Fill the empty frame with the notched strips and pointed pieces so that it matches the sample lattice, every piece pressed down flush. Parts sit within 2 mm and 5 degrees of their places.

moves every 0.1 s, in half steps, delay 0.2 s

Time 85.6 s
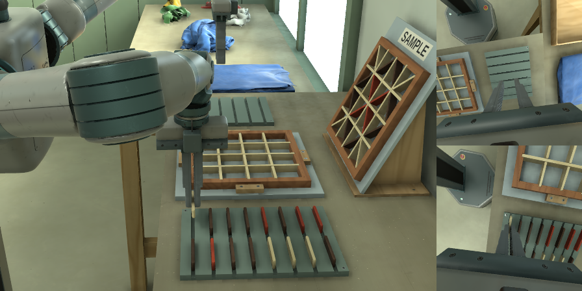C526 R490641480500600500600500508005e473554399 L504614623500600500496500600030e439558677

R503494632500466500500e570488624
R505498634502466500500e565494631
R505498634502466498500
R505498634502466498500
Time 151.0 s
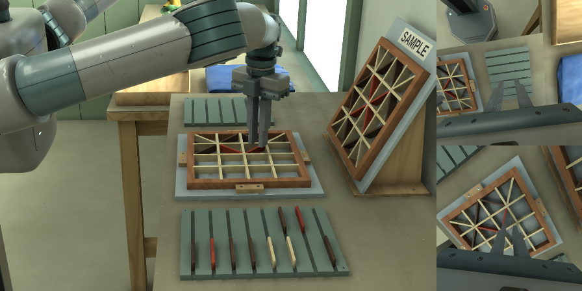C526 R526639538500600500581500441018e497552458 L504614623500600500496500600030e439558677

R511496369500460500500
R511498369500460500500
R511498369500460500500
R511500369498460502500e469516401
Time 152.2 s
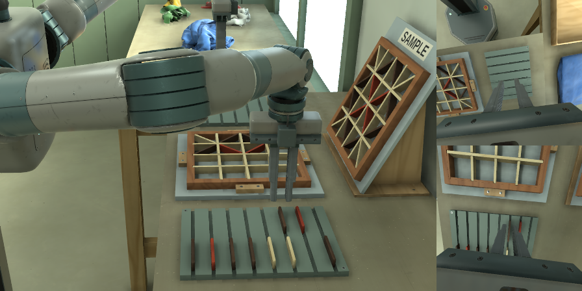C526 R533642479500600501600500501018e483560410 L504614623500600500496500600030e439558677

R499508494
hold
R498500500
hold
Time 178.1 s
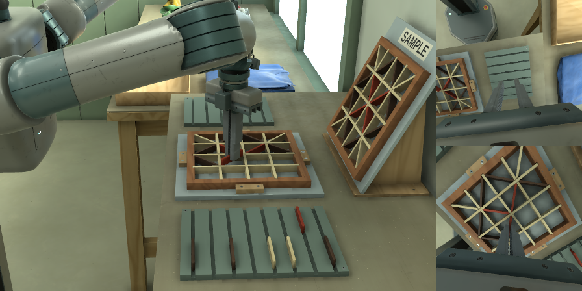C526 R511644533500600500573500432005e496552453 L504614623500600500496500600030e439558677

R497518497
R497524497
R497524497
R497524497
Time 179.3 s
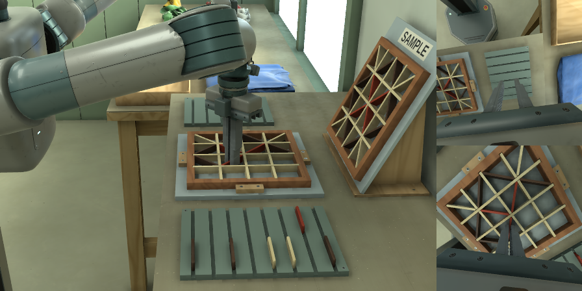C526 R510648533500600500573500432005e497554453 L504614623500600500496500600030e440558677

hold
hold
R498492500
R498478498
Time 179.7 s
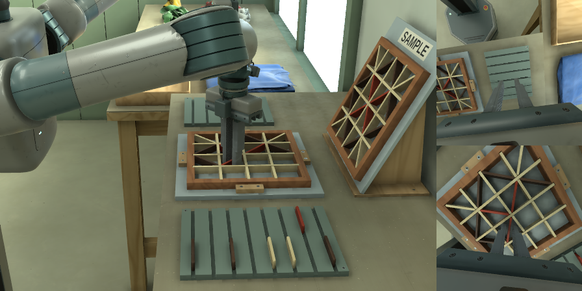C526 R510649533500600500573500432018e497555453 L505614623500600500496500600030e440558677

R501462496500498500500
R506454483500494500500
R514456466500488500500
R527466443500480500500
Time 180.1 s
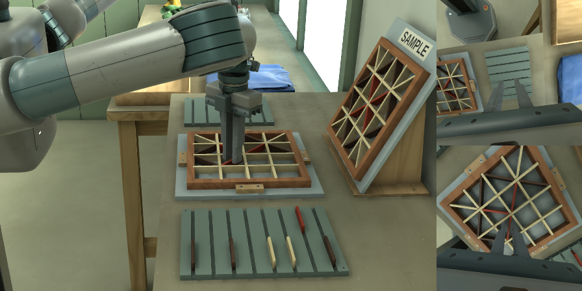C526 R511644533500600500574500433018e496552452 L505614623500600500496500600030e439558677

R540474423500470500500e487502438
R551484403500462500500e485510423
R558490390500456500500
R562494381500454500500
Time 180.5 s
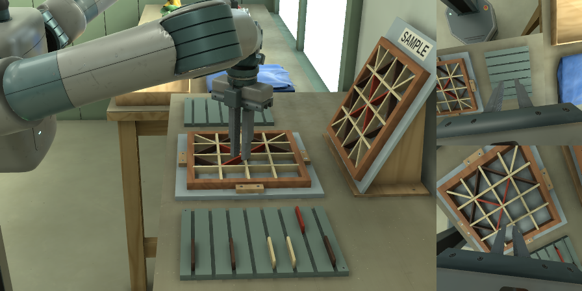C526 R516639523500600500582500443018e495551445 L504614623500600500496500600030e439558677

R564498379498454500500
R564498379498454500500
R562500381498454500500
R558506386500456500500e479526438
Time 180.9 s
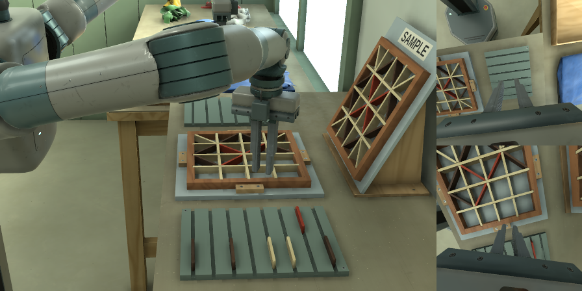C526 R529638501500600500596500470018e490556426 L505614623500600500496500600030e439558677

R554512395500458500500
R544518414500466500500
R534522432498474498500
R523522454498482498500
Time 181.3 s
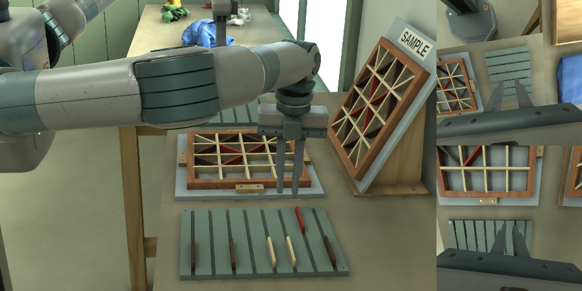C526 R538640484500600501600501493018e487559417 L504614623500600500496500600030e439558677

R515518471498488498500
R505514485
R501510494
R498504498
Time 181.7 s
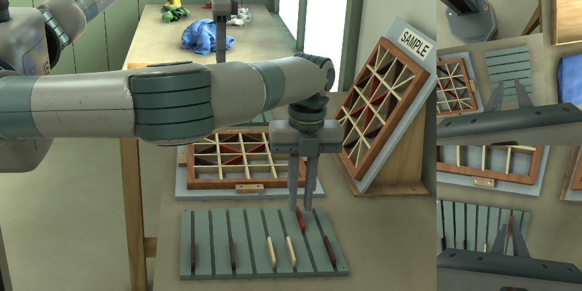C526 R542644476500600500600500504018e486564413 L504614623500600500496500600030e439558677

hold
hold
R498510500
R498522500
R498528500
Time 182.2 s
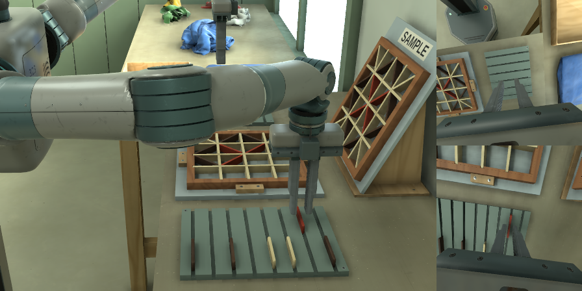C526 R542645476500600500600500504018e486564413 L504614623500600500496500600030e439558677

R500524500
R498514500
hold
hold
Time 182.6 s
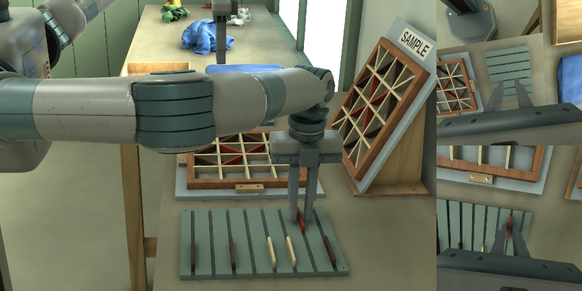C526 R542649476500600500600500504018e487566413 L505614623500600500496500600030e439558677

R498498498502500500482
hold
hold
hold
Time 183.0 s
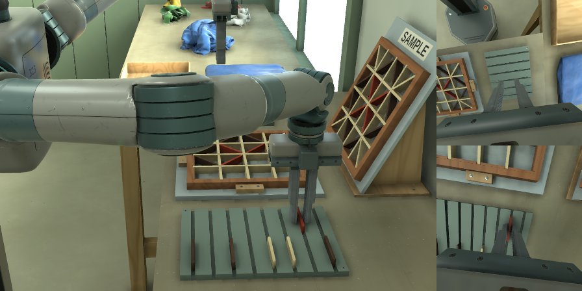C526 R542649476500600500600500504005e487567413 L504614623500600500496500600030e439558677

R498496500
R498478500
R498460502
R493450513500494500500
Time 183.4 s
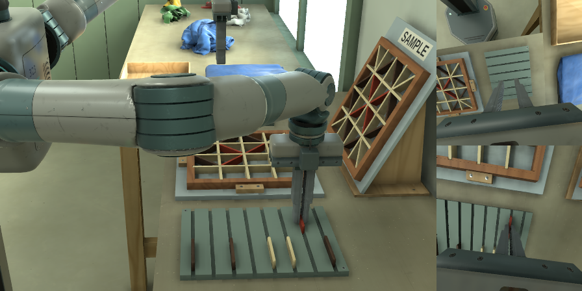C526 R542649476500600501600500504005e486567413 L505614623500600500496500600030e439558677

R489452530498488500500
R481462555498478500500e514476538
R477470577500470500500e522480550
R470480596500462500500e527486561
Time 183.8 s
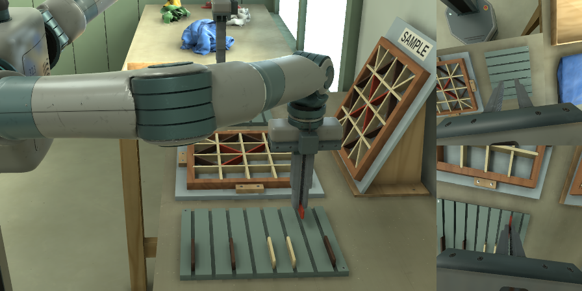C526 R541641481500600500599500510005e487562415 L504614623500600500496500600030e439558677

R467486609502458500500e531492571
R463494617502454500500
R463498619502452500500
R463498619500452500500
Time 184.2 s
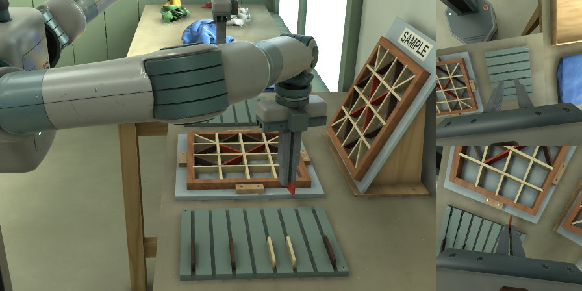C526 R537638496500600500595500530005e490560423 L504614623500600500496500600030e439558677

R463498619500454500500
R465502611500456500500
R467506601502460500500e520504582
R473510582502468500500e517508571
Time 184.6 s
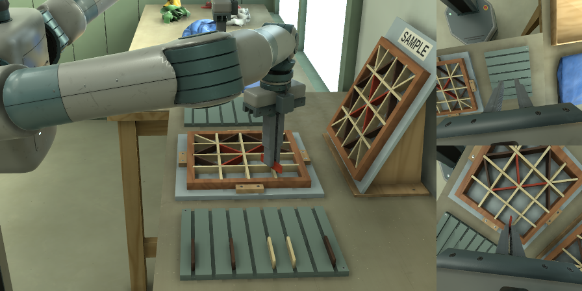C526 R530638517500600500583500556005e496560438 L505614623500600500496500600030e439558677

R480512563502474500500
R486514542502482500500
R490512526500488500500
R493508513
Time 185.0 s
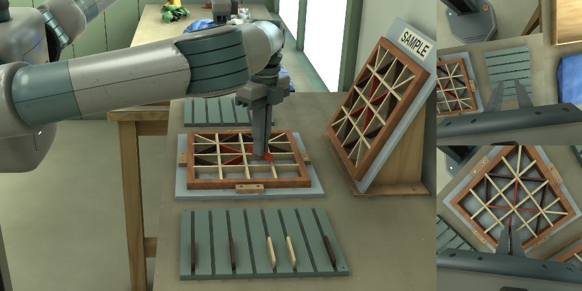C526 R526640531500600500570500571005e499561450 L504614623500600500496500600030e439558677

R497504505
R498502500
hold
hold
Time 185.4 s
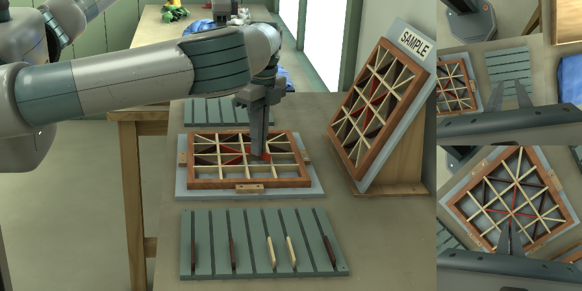C526 R525642534499600500568500573005e499562454 L504614623500600500496500600030e439558677

hold
R498500498
R498504498
R498512498
R498516498
R498512498
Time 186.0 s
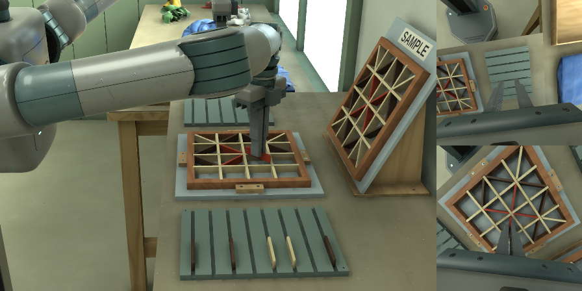C526 R525643534499600500568500573005e499563454 L504614623500600500496500600030e439558677

R497506497502500498500
hold
hold
hold
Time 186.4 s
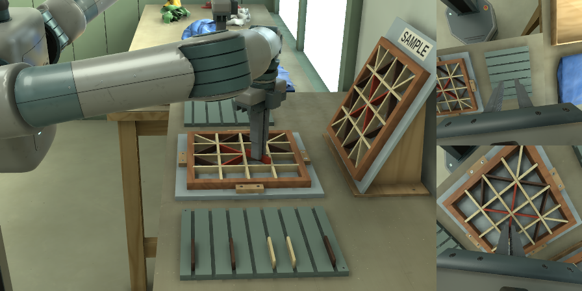C526 R526644534500600501568500573005e500564453 L504614623500600500496500600030e439558677

R497510497
R497518497
R497524497
R497528497
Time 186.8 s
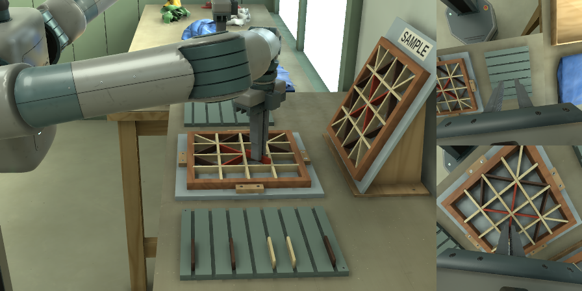C526 R526645534500600501568499573005e500564453 L504614623500600500496500600030e439558677

R497528497
R497526497
R497520497
R497520497
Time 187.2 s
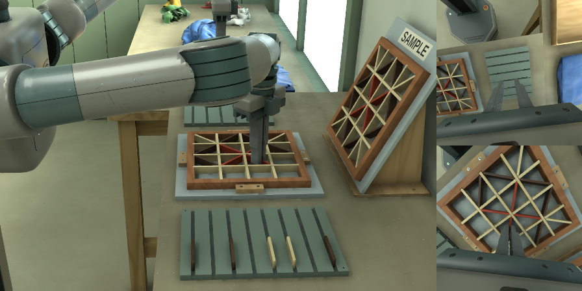C526 R526648534500600501568499573005e500566453 L504614623500600500496500600030e439558677

hold
hold
R497510497
R497502497498500502513
hold
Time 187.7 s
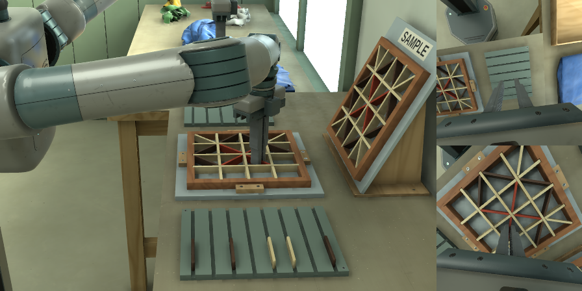C526 R526648534501600501568499573005e500566453 L504614623500600500496500600030e440558677

hold
hold
R496490499
R498476500
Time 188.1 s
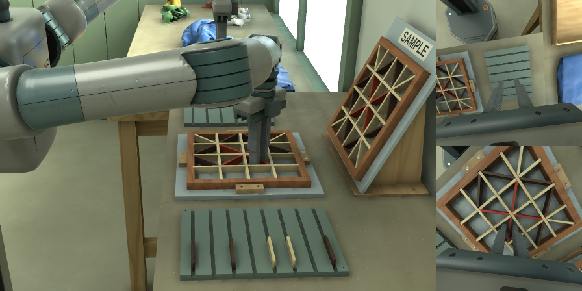C526 R526649534500600500568500573018e500566454 L505614623500600500496500600030e439558677

R499460496
R504454482502504500500
R508458465502510500500
R516466438500516500500e488480454
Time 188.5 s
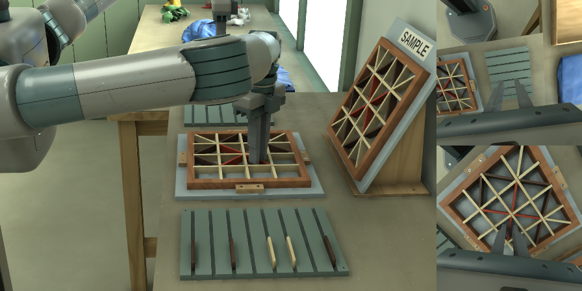C526 R526646534500600500568500573018e500565454 L505614623500600500496500600030e439558677

R523474417500522500500e485484439
R530484396500528500500e481492422
R535490381500532500500e478500415
R537496373500534500500e475504412
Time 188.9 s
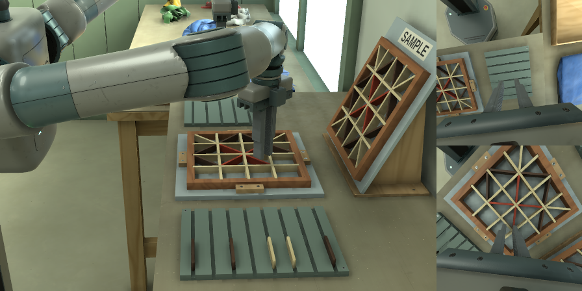C526 R529639523500600501575500566018e497560442 L504614623500600500496500600030e439558677

R537496371500534500500
R537498371500534500500
R540498370498534500500
R540500370498534500500
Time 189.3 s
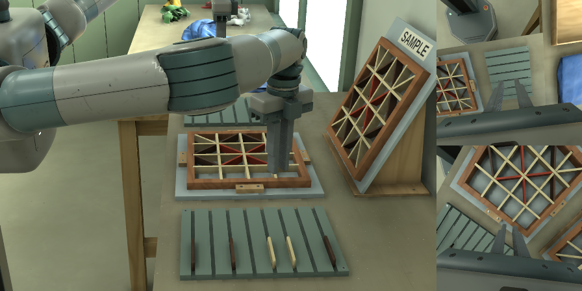C526 R535638505500600501586500552018e493561430 L505614623500600500496500600030e439558677

R538500369498534500500e469508436
R537500371500534500500e468506440
R537498373500534500500
R535504379498532500500
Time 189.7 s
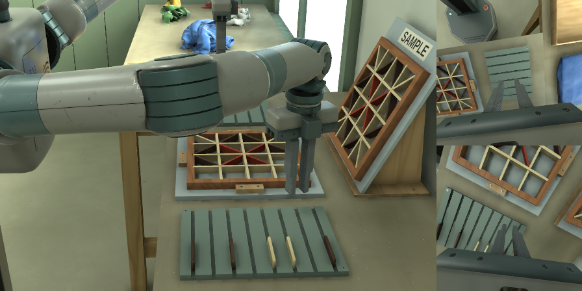C526 R543638479500600500595500531018e486562414 L505614623500600500496500600030e439558677

R531510390498528498500
R526518410498524498500
R520522429498520500500
R513522450498514500500
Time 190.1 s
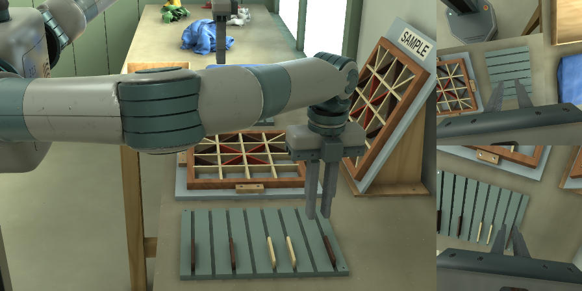C526 R549639461500600501599500514018e483564407 L504614623500600500496500600030e439558677

R507520469500508500500
R504514484
R499508494
hold
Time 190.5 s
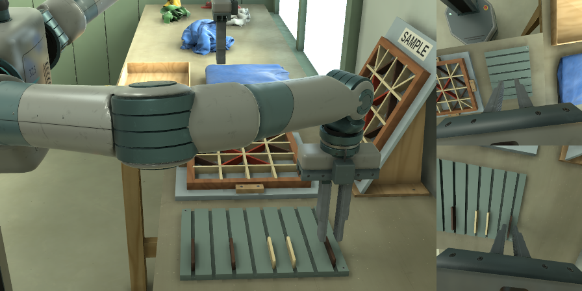C526 R552644451500600500600500504018e481567404 L505614623500600500496500600030e439558677

R498500500
hold
hold
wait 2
R498498502
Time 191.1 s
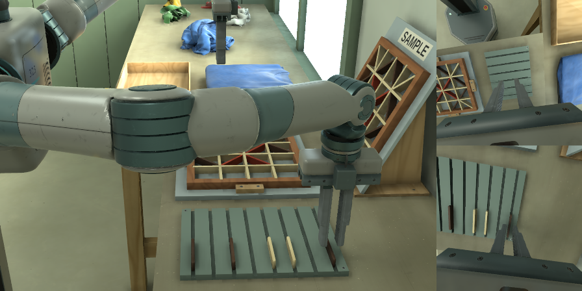C526 R552645450500600500600500504018e481568404 L505614623500600500496500600030e439558677

hold
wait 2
R498510500
R496522499
R496528499
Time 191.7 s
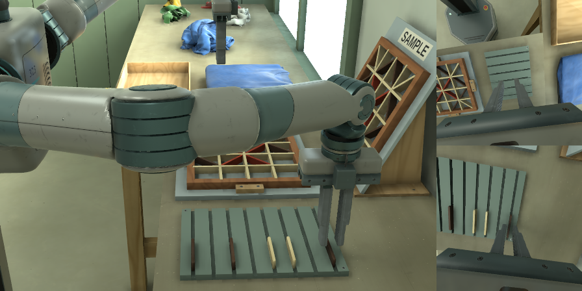C526 R552645451500600500600500504018e481568404 L505614623500600500496500600030e439558677

R498524500
R498514500
R498506500
hold
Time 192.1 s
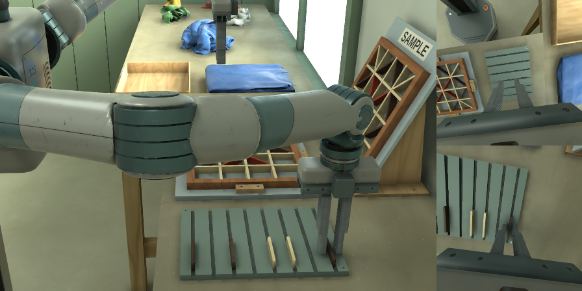C526 R552649451500600500600500504018e481570404 L505614623500600500496500600030e439558677

R498500500500500500482
hold
R498498500
hold
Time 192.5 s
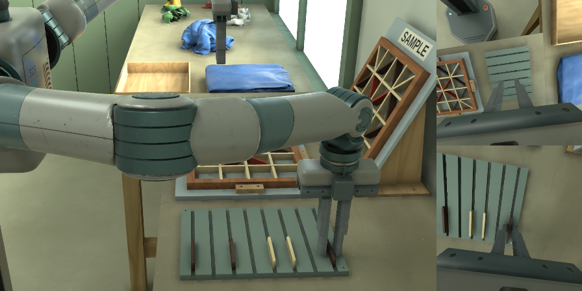C526 R552650451500600500600500504006e481570403 L504614623500600500496500600030e439558677

R498494500
R498478500
R498458502500502500500
R496450516500506500500e505472515
R493450533500510500500
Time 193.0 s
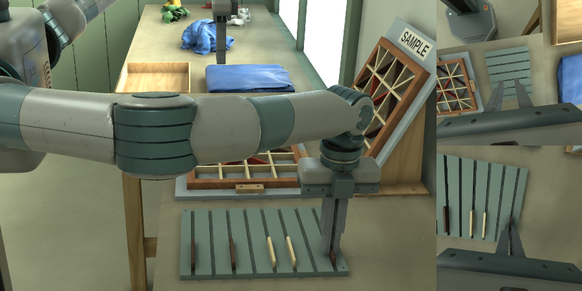C526 R552648451500600500600500504005e481570404 L505614623500600500496500600030e439558677

R489462559498516500500
R488470581500522500500
R485482601500526500500
R484488617500530500500
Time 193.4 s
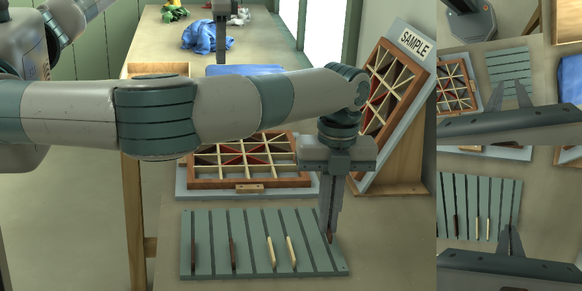C526 R551640459500600500600500495005e483564408 L504614623500600500496500600030e439558677

R482492625500534500500e538482576
R481496629500534500500
R479498629502534498500
R480498627502534498500
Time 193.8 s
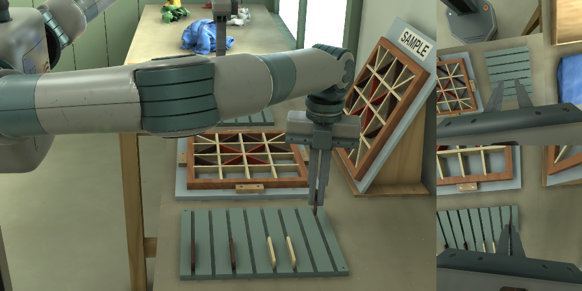C526 R548639478500600499598500479005e487562416 L505614623500600500496500600030e439558677

R480498627502536498500
R480498627502536500500
R480498627500534500500e528490605
R482500625500534500500e525492608
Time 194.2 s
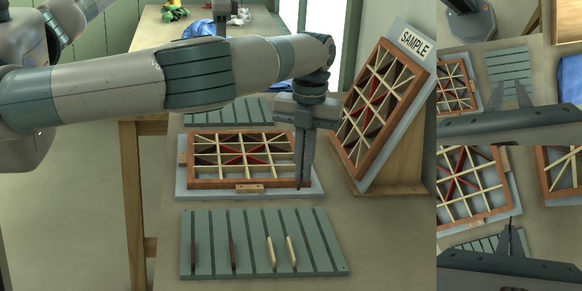C526 R545638500500600500591500459005e493559431 L504614623500600500496500600030e439558677

R483502619500532498500e520494603
R484506607502530498500
R487510587502524498500
R489512569502520500500
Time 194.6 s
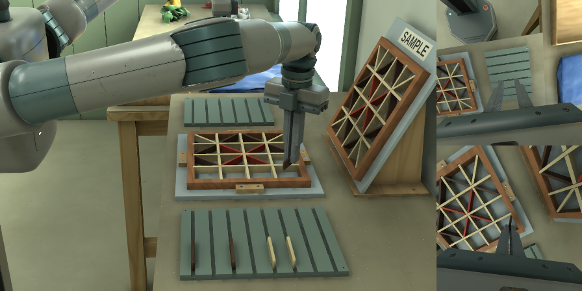C526 R542639522500600499581500441005e497558448 L505614623500600500496500600030e439558677

R491512547500514500500
R493512529500508500500
R495508513
hold
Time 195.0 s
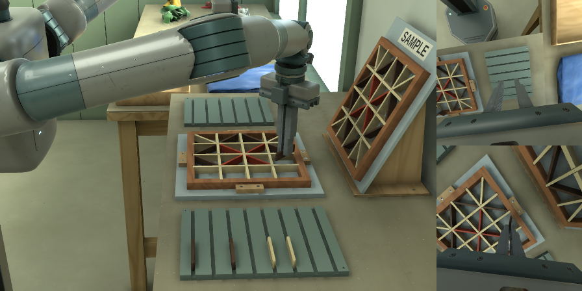C526 R541641534500600500574500432005e499559460 L505614623500600500496500600030e439558677

hold
R498500498
hold
hold
hold
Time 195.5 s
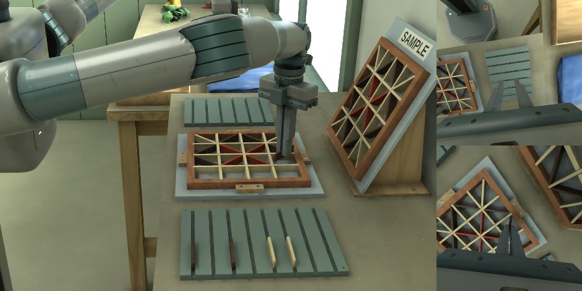C526 R541642535500600500573500432005e499559462 L504614623500600500496500600030e439558677

hold
hold
R497498497
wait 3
R498500498
R498504498
R498510498
R498514498
R498512498
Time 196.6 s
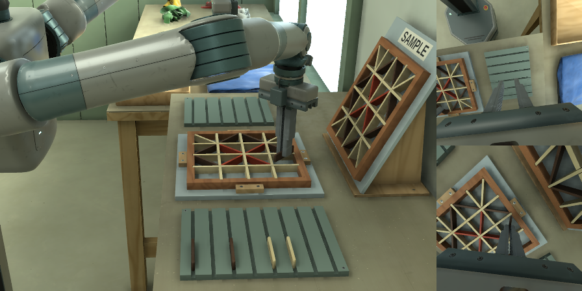C526 R541643535500600500573500432005e499560461 L504614623500600500496500600030e439558677

R498506498500502498500
hold
hold
hold
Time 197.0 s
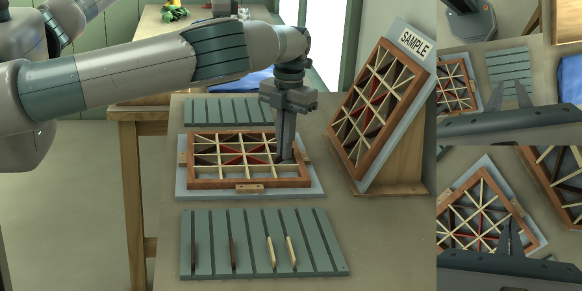C526 R541644535500600500573500432005e500560461 L504614623500600500496500600030e439558677

R498510498
R498518498
R498526498
R498530498500500502500
R498530498
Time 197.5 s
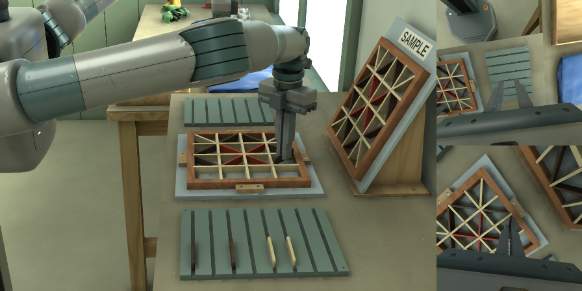C526 R540645535501600500573500431005e500561461 L504614623500600500496500600030e439558677

R498528498
R498524498
R498522498
hold
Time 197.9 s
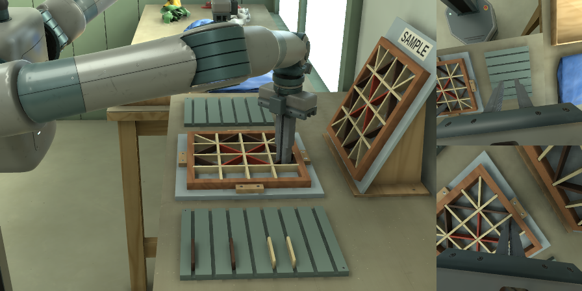C526 R540648535500600500573500432005e500563461 L504614623500600500496500600030e440558677

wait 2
R498510498
R498504498500500500513
hold
R498502498
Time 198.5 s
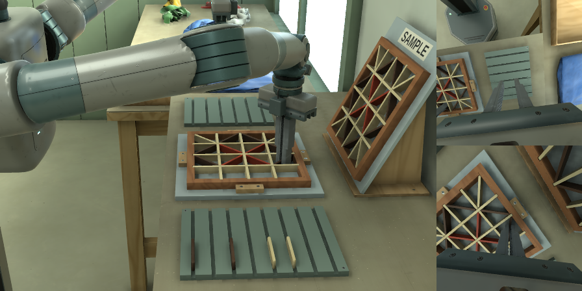C526 R540648535500600500573500432005e500563461 L504614623500600500496500600030e440558677

hold
R497490497
R497476497
R499462496
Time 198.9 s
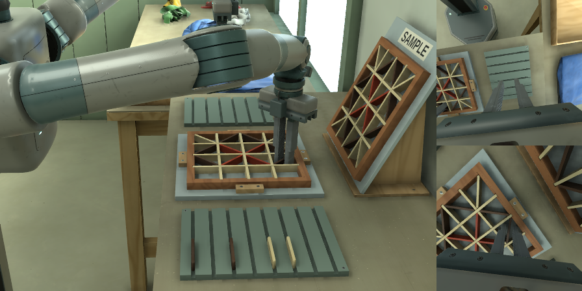C526 R541649535500600500573500432018e500563461 L505614623500600500496500600030e439558677

R496454483500496500500
R492456463500492500500
R487464438500484500500
R484472414500478500500e485482423
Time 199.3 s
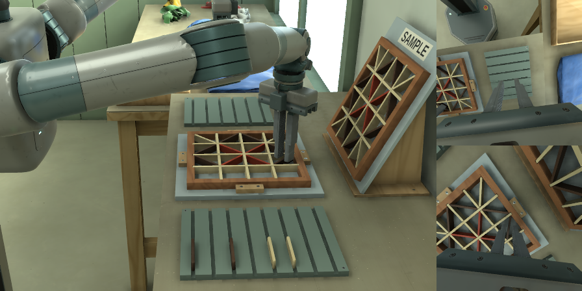C526 R540644534500600500573500432018e500560460 L505614623500600500496500600030e439558677

R479482393500472500500e480486405
R476488378500468500500
R474494371500466502500
R474498369500466502500
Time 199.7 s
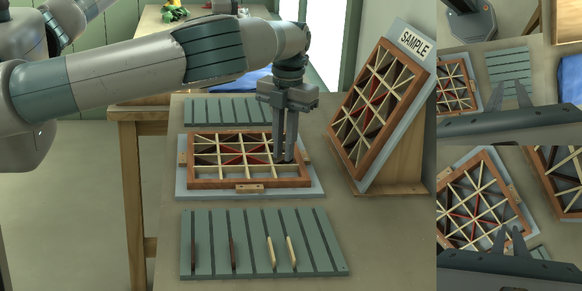C526 R538639521501600500581500441018e497556447 L505614623500600500496500600030e439558677

R474498369500466502500
R474498369500466500500e455510391
R474498369500466500500e450510394
R475498367500464500500e445512397
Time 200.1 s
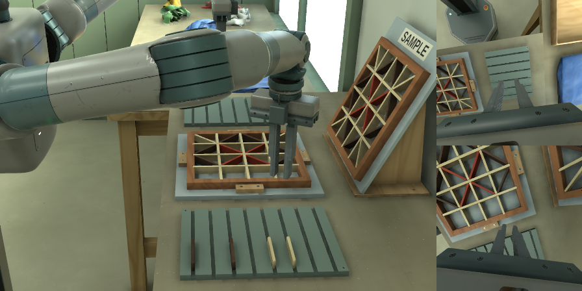C526 R534638499500600500591500459018e491557426 L504614623500600500496500600030e439558677

R475500367498464502500e442516403
R474500369498466502500e441520409
R476506378498468502500e441522417
R478510388500472500500e443522426
